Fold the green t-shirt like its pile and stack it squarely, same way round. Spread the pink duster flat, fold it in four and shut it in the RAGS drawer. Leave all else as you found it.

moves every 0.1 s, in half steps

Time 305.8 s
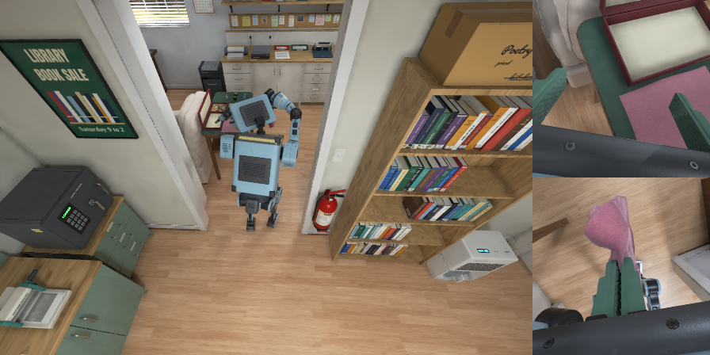C549 R516797699512599504597489477003e560762643 L388812710442569543559500581109e456838662

B542493436
B537494445
B529496456
B521497468
B511498482
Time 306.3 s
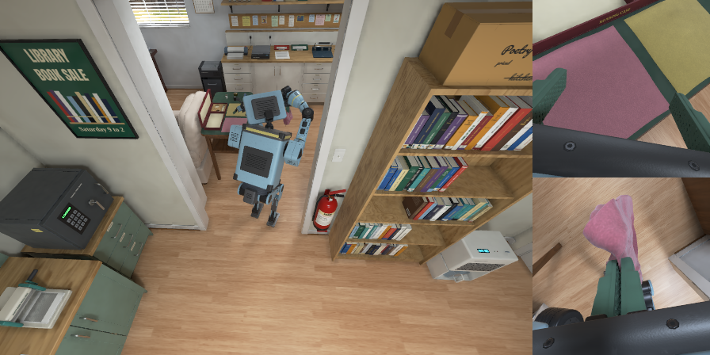C549 R550797707512599502590490458003e582762642 L427812742451569553574500568109e484838682

B506500494
B510500498
B523499496
B537498493
B548498490
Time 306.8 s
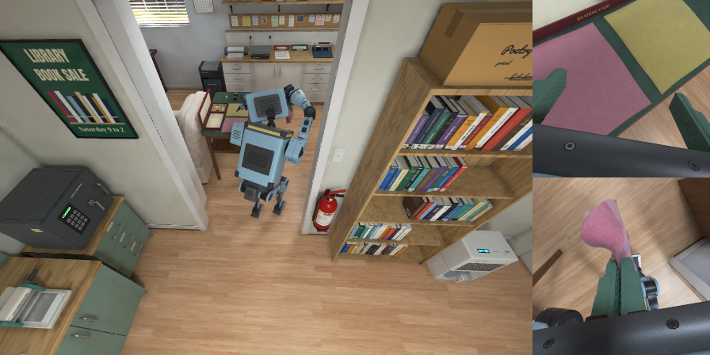C549 R557796713513599502589489456003e588762649 L435812751453569555575500566109e491838691

B556498488
B560497488
B562497487
B561497487
B557497488
